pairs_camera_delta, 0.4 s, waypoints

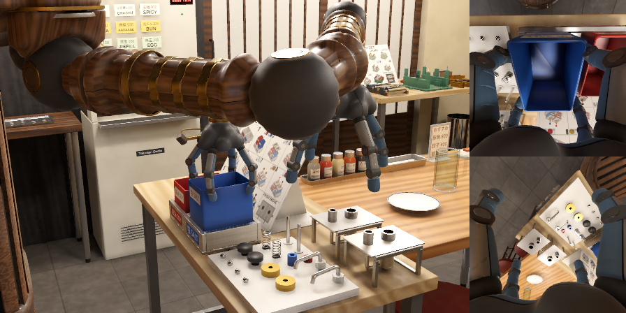R 211 21 1083, 2 96 29, -42 -26 87, 195, tips 0 -110 179, 109 0 179, 0 109 179, -109 0 179. L -34 77 1474, 3 96 28, -93 -7 35, 146, tips 0 86 180, 80 -7 180, 6 -80 180, -79 7 179. Base. Camera 639, -2 -96 -29

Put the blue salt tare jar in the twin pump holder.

R: position x=+0 y=+0 z=+0 thumb thumb_x=+0 thumb_y=+0 thumb_z=+0 middle middle_x=+0 middle_y=+0 middle_z=+0 | L: position x=-1 y=+3 z=+1 rotation rx=-0.2 ry=-0.1 rz=+0.1 grip=-15 thumb thumb_x=+4 thumb_y=-29 thumb_z=-1 index index_x=-44 index_y=+33 index_z=-10 middle middle_x=-31 middle_y=+43 middle_z=-10 ring ring_x=+43 ring_y=-33 ring_z=-10
